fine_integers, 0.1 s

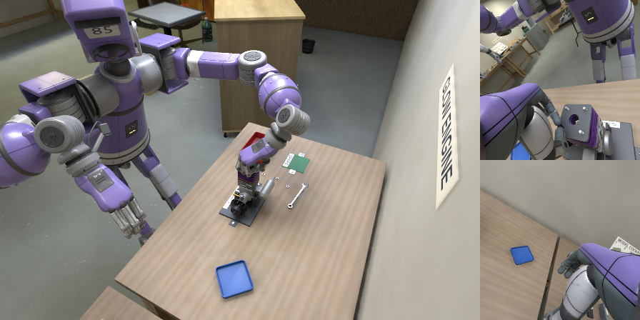R 428 -273 261, 0 0 -100, 100 -1 0, 69, tips 15 5 125, 21 89 125, 4 89 126, -12 89 122. L 514 91 159, 0 -1 -100, 65 76 -1, 0, tips 18 -36 106, 18 -56 108, 7 -45 63, -10 -43 57. Base. Camera 876 -425 796, -46 58 -68, 79 61 -1
42783,-27265,26123,-22273,-22120,57,6890,1516,488,12451,2131,8875,12542,430,8879,12552,-1236,8887,12213,51359,9092,15862,10810,29441,-160,0,1761,-3561,10604,1844,-5604,10847,652,-4471,6343,-1003,-4290,5652,0,0,0

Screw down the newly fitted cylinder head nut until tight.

42819,-27266,26158,-22267,-22119,46,6913,1535,513,12453,2127,8865,12541,433,8872,12554,-1231,8833,12213,51208,9088,15764,17409,26192,-58,0,1851,-4439,10119,2053,-4658,10301,651,-4474,6336,-1000,-4268,5686,0,23,1
